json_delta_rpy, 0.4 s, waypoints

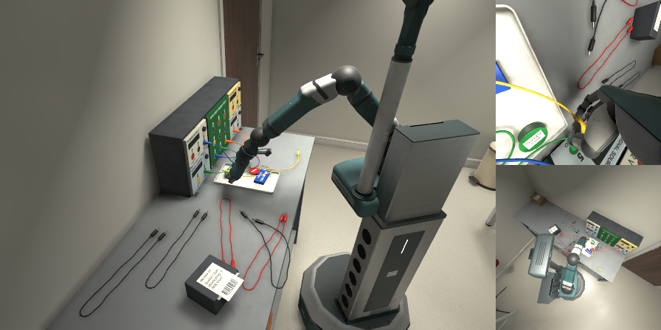R 240 610 77, 70 33 -64, -70 50 -50, 1, tips 17 34 106, 20 55 109, 7 45 63. Base. Camera -783 765 857, 79 -18 -58, -22 -97 0

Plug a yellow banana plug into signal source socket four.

{"arm": {"position": {"x": -17.7, "y": 68.0, "z": -22.1}, "rotation": {"roll": -2.5, "pitch": -2.1, "yaw": 6.7}, "grip": 0.00, "thumb": {"thumb_x": 1.6, "thumb_y": 9.7, "thumb_z": -4.9}, "index": {"index_x": 0.6, "index_y": -12.7, "index_z": -8.0}, "middle": {"middle_x": 0.0, "middle_y": 0.1, "middle_z": 0.0}}}
